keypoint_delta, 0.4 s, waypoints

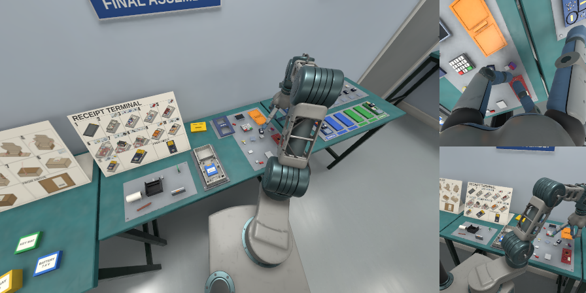R 311 577 616, 0 100 -1, 68 -1 -73, 7, tips 0 -14 156, 120 0 141, 0 12 155, -119 0 142. Base. Camera 676, 0 81 59, 100 0 0

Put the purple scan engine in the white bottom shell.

R500502500496500505505500496t500497501i504500496m500504502r495500496 B500500500
